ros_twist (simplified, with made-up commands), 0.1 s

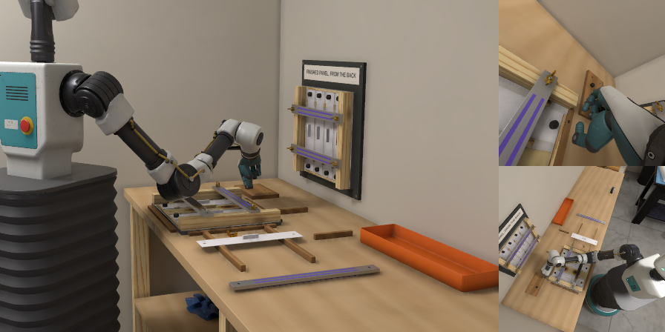R 575 -325 45, 10 -12 -99, 77 64 0, 12, tips 17 28 107, 17 66 108, 6 43 74, -10 40 66, -21 39 59. Base. Camera -1275 -1354 509, 86 48 -18, 49 -87 1

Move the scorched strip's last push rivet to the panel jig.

twist: {linear: {x: -0.184, y: -0.096, z: -0.018}, angular: {x: 0.28, y: 0.22, z: -0.24}}
gripper: {position: 0.012}
thumb: {thumb_x: 0.000, thumb_y: 0.000, thumb_z: 0.000}
index: {index_x: 0.000, index_y: 0.000, index_z: 0.000}
middle: {middle_x: 0.000, middle_y: 0.000, middle_z: 0.000}
ring: {ring_x: 0.000, ring_y: 0.000, ring_z: 0.000}
little: {little_x: 0.000, little_y: 0.000, little_z: 0.000}
cmd_vel: {linear: {x: 0.000, y: 0.000}, angular: {z: 0.00}}
